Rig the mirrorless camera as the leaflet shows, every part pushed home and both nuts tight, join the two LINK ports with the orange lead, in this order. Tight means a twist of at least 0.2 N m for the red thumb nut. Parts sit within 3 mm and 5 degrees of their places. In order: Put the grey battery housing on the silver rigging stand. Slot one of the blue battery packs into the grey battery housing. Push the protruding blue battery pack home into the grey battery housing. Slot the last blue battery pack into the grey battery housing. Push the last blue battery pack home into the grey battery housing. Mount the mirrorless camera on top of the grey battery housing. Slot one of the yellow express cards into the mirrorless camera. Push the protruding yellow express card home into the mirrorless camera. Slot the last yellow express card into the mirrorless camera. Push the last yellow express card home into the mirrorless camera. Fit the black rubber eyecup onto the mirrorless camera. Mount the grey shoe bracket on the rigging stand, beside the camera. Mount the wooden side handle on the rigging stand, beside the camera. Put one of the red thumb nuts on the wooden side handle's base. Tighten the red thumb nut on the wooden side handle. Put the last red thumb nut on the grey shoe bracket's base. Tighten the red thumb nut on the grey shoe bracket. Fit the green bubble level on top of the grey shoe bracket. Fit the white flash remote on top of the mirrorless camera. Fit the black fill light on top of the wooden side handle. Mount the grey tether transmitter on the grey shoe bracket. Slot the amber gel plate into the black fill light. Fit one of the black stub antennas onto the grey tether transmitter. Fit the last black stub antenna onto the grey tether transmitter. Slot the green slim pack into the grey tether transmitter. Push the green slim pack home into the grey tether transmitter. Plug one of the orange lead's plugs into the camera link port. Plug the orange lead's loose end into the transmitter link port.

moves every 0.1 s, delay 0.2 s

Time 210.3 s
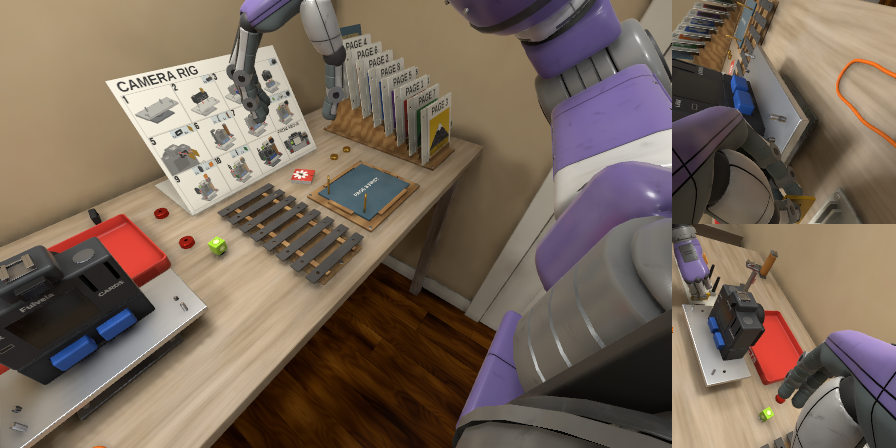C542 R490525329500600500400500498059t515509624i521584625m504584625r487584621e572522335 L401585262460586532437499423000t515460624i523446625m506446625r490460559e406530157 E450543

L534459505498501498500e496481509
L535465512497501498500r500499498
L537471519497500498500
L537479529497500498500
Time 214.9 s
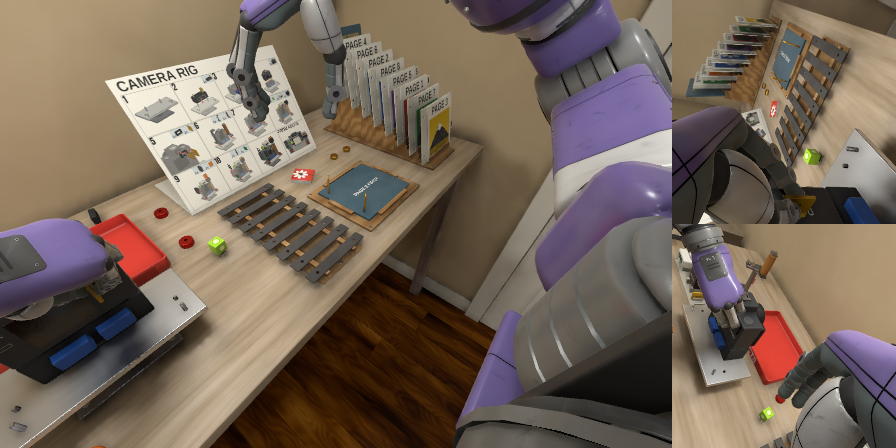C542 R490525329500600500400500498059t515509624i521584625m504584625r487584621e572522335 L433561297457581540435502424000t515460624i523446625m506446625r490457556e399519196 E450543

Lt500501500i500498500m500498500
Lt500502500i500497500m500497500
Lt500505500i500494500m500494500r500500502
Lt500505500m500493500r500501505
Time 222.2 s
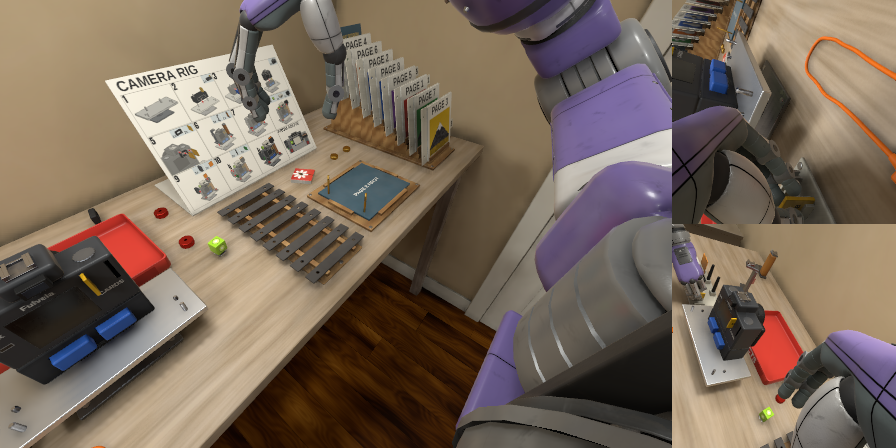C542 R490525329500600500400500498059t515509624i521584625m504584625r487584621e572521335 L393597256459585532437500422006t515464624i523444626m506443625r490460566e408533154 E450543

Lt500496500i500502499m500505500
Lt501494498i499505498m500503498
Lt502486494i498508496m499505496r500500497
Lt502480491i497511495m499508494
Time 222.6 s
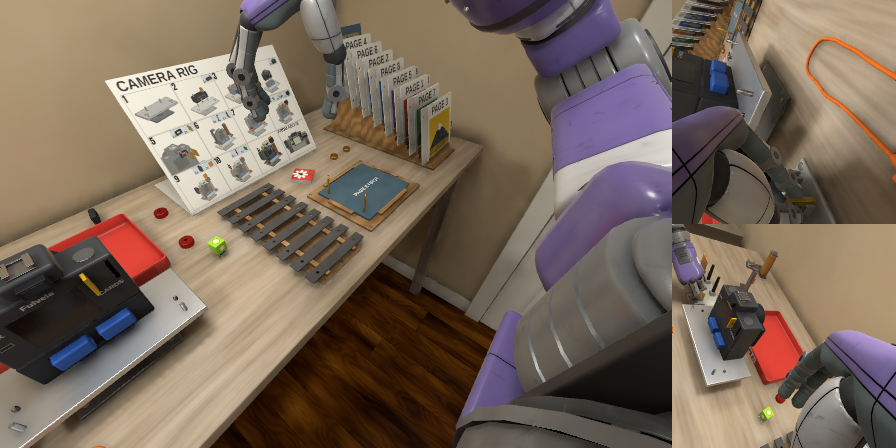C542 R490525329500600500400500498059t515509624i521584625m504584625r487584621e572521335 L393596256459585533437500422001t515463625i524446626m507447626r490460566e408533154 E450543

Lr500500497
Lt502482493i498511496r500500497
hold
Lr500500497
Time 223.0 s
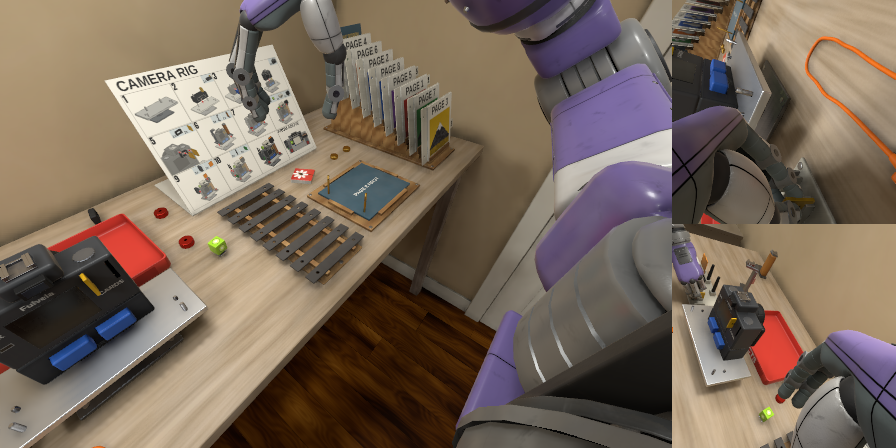C542 R490525329500600500400500498059t515509624i521584625m504584625r487584621e572521335 L393597256459585532437500422000t515461623i523447625m506447625r490460563e408533154 E450543

hold
Lr500499497
L500496499
L500489500
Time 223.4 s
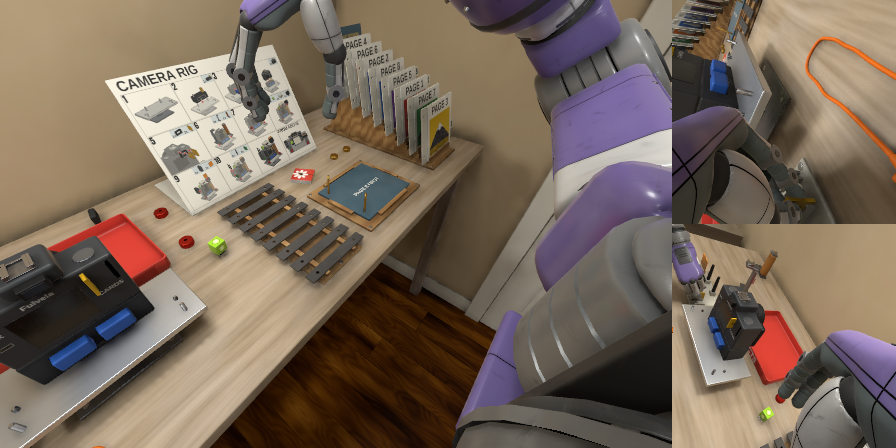C542 R490525329500600500400500498059t515509624i521584625m504584625r487584621e572521335 L393597256459585533437500422000t515461624i525447626m506447625r490460559e408533154 E450543

L504478502i496511495m499508496r500499498e500489499
L513468505499500500500
L524461508499500499500
L533461511498501498500r500498499
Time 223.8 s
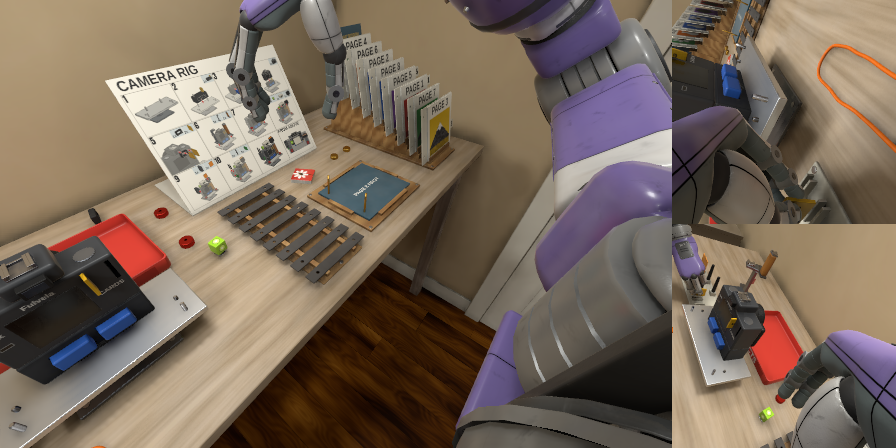C542 R490525329500600500400500498059t515509624i521584625m504584625r487584621e572521335 L395588257459585532437499422000t515461624i523448625m506447625r490458556e408529154 E450543

L538460514498501498500
L540461515498500497500
L541464518498500497500
L542468523498500497500e488482533
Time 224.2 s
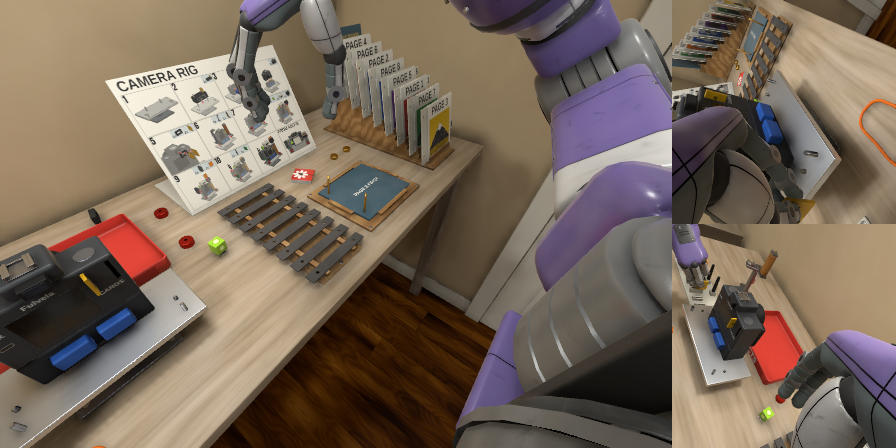C542 R490525329500600500400500498059t515509624i521584625m504584625r487584621e572522335 L410572262462587530437499423000t514461624i523448625m506447625r490456555e406524157 E450543

L543475530498501497500e488479543
L541483535498501497500e490480553
L540490540498500497500e492484559
L539494543498500497500e497486564
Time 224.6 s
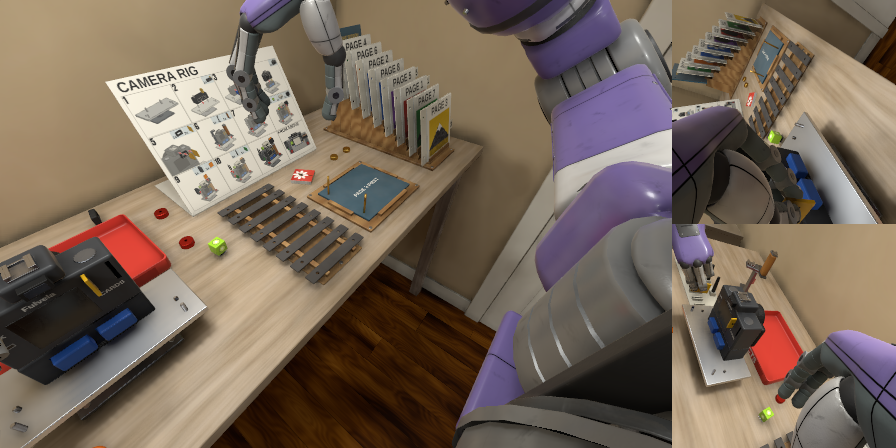C542 R490525329500600500400500498059t515509624i521584625m504584625r487584621e572522335 L427561274465590528436499423000t514461624i523448625m506447625r490456555e401516174 E450543

L534498545498500497500
L528500544498500497500
L517500535
L503500522
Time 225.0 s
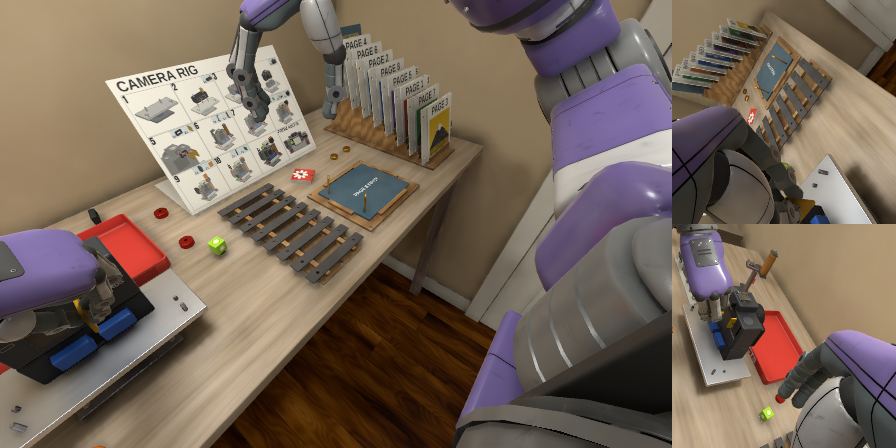C542 R490525329500600500400500498059t515509624i521584625m504584625r487584621e572521335 L441560292469592524436499423000t514461624i523448625m506447625r490456555e401512200 E450543

L494500510
L494500504
L498500501
hold
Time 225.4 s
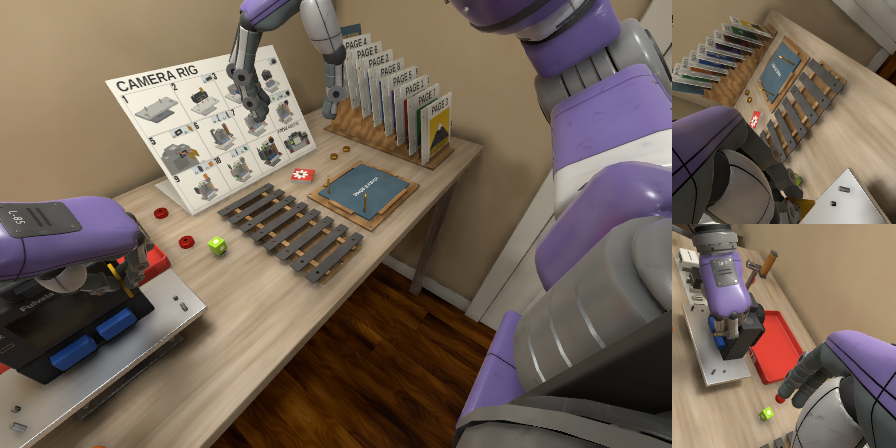C542 R490525329500600500400500498059t515509624i521584625m504584625r487584621e572522335 L442560299469592524436499423000t514461624i523448625m506447625r490456555e402513206 E450543

hold
L499500500501500499500
L498501501502499498500
L498501501502498498500
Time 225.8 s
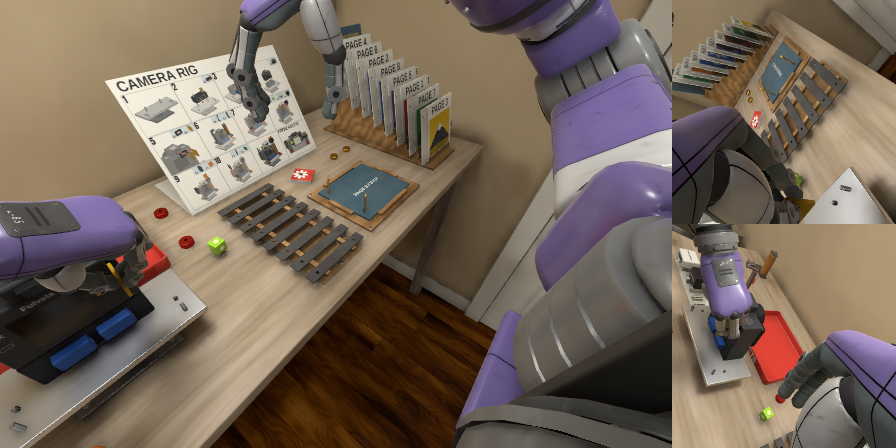C542 R490525329500600500400500498059t515509624i521584625m504584625r487584621e572522335 L441560299470592525436500423000t514461624i523448625m506447625r490456555e402513205 E450543

L498501502502498498500
L498500502
L498500502
L498500502
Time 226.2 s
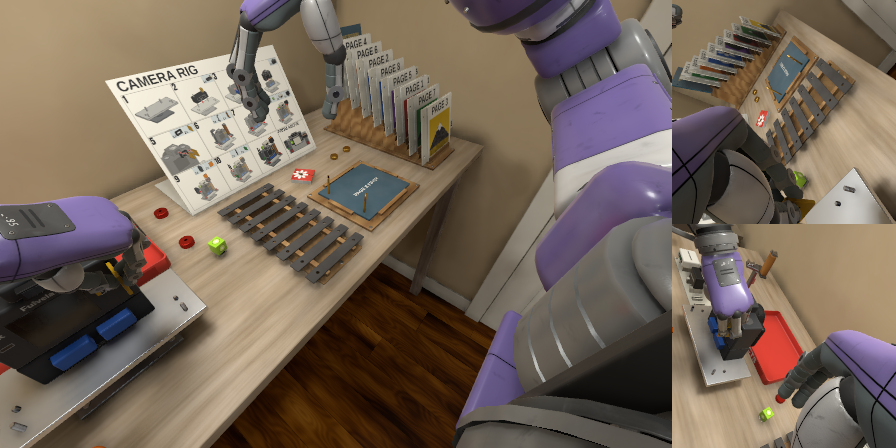C542 R490525329500600500400500498059t515509624i521584625m504584625r487584621e572522335 L441560299472592526438503422000t514461624i523448625m506447625r490456555e401514204 E450543

L498500501
hold
hold
hold
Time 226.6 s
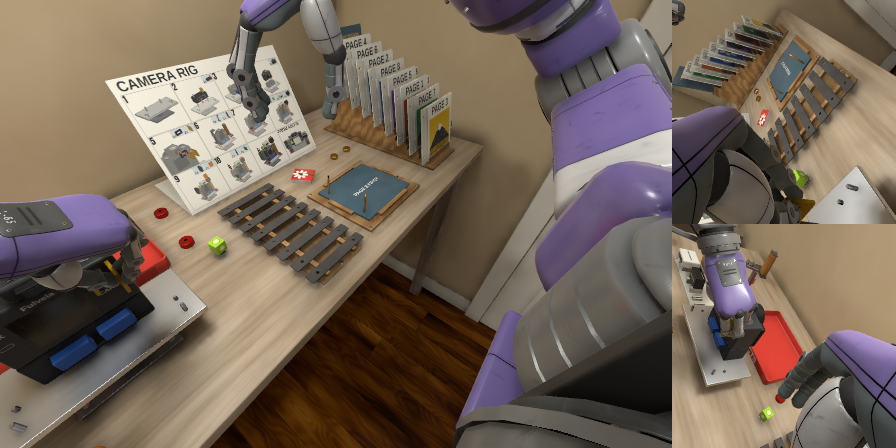C542 R490525329500600500400500498059t515509624i521584625m504584625r487584621e572521335 L440560300472592526438503422000t514461624i523448625m506447625r490456555e401514205 E450543

L500499501
L500497501
L500498500501500501500
L500500500503500503500
L499501500504500504500e500497497
L499501501504500505500
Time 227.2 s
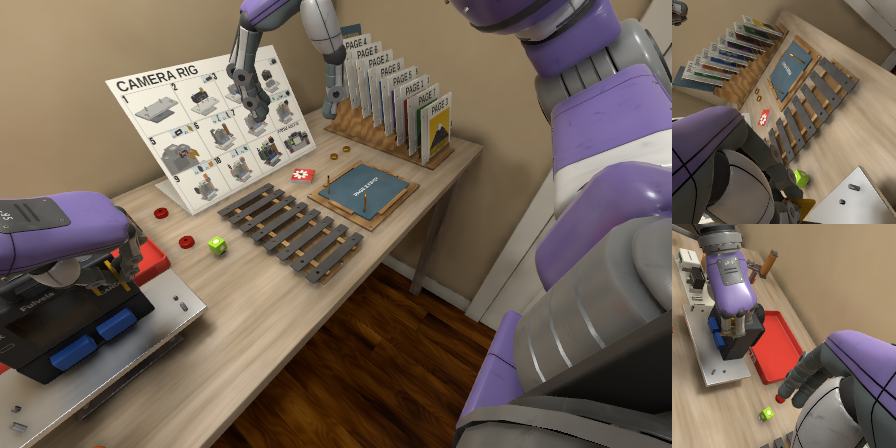C542 R490525329500600500400500498059t515509624i521584625m504584625r487584621e572522335 L440560300471592527438504422000t514461624i523448625m506447625r490456555e401514204 E450543

L498502502504500505500
L498503502504500504500
L496503503503500504500
L496502503503500504500
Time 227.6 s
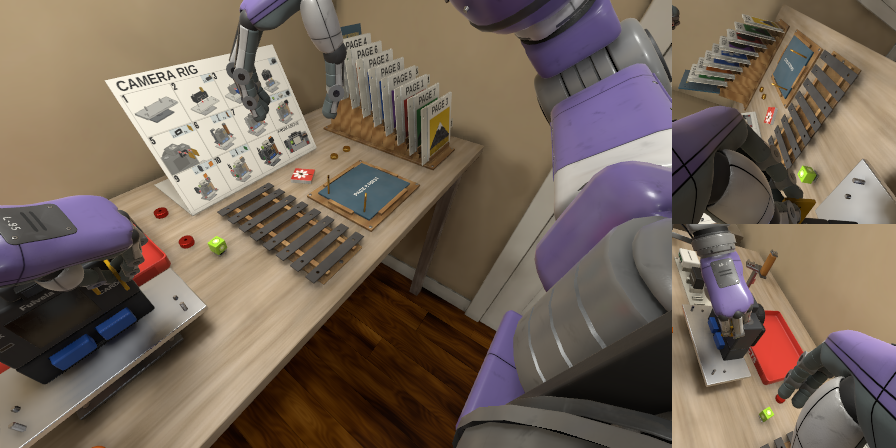C542 R490525329500600500400500498059t515509624i521584625m504584625r487584621e572521335 L439560301465588532438504422000t514461624i523448625m506447625r490456555e401514204 E450543

L497502503503500504500
L498502502503500504500
hold
L499501501501500501500
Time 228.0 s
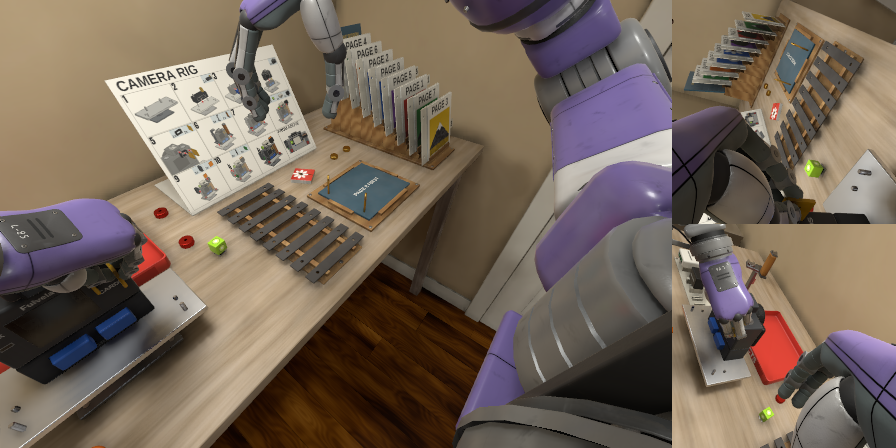C542 R490525329500600500400500498059t515509624i521584625m504584625r487584621e572521335 L438561302460584536438504422000t515461624i523448625m506447625r490456555e401515204 E450543

hold
hold
Lt502486495i499508497m500506497
Lt501495498i500503499m500502499
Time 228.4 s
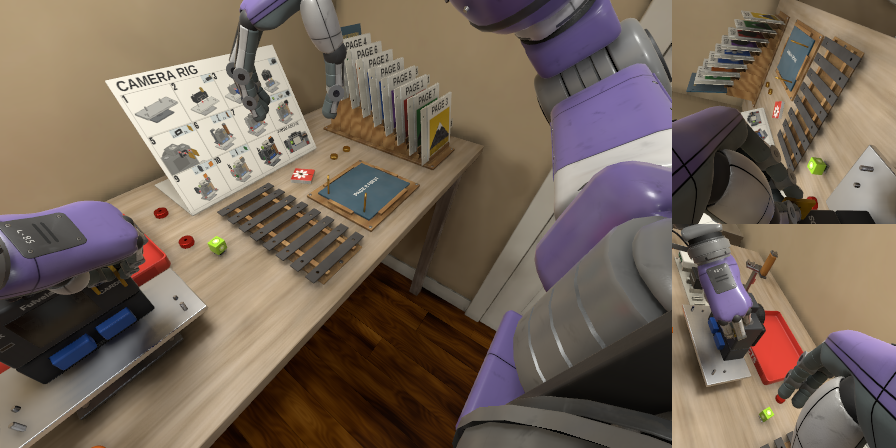C542 R490525329500600500400500498059t515509624i521584625m504584625r487584621e572521335 L438561302459583537438504422000t515461624i523448625m506447625r490456555e401516204 E450543

Lt500501500i500499500m500499500
Lt500501500i499499500
Lt500501500i499498500m500498500
Lt500502500i499498500m500497500
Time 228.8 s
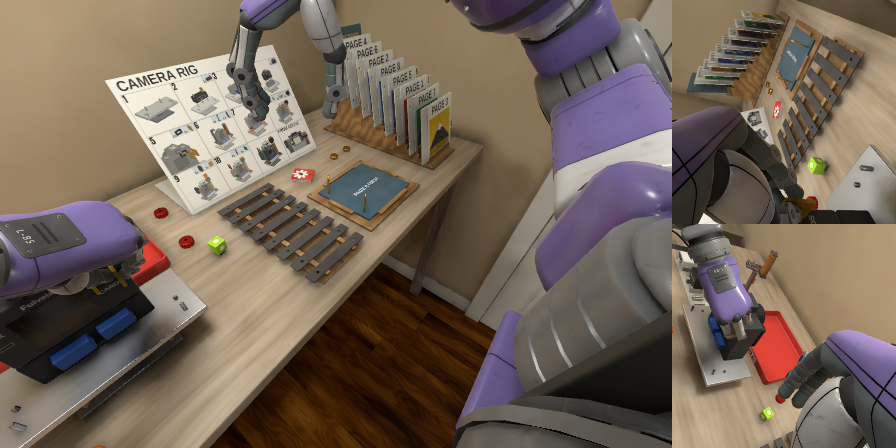C542 R490525329500600500400500498059t515509624i521584625m504584625r487584621e572521335 L438561302459583537438504422002t515463624i523446626m506446625r490456555e401516204 E450543

Lt500505500i500493500m500493500r500501502
Lt500506500m500492501r500502506
Lt500503500i501495500m500492501r500503506
Lm500496501r500502507
Lm500500501r500501505
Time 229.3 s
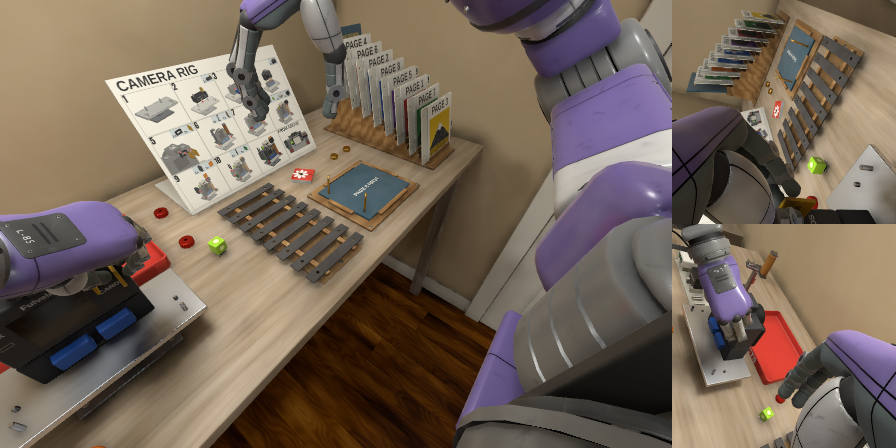C542 R490525329500600500400500498059t515509624i521584625m504584625r487584621e572521335 L437561302458583537438504422013t514468624i523440626m506439625r490458559e401516204 E450543

hold
Lm500502500r500500502
hold
L501500499
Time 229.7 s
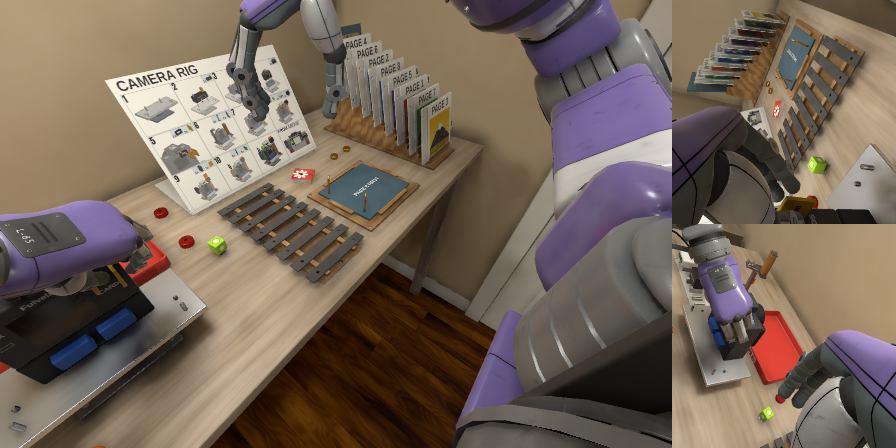C542 R490525329500600500400500498059t515509624i521584625m504584625r487584621e572521335 L437561302459583537438504422014t515468624i523439626m506438626r490460565e401516204 E450543

L504500496
L508500493
L510500491
L510500491
L511500491
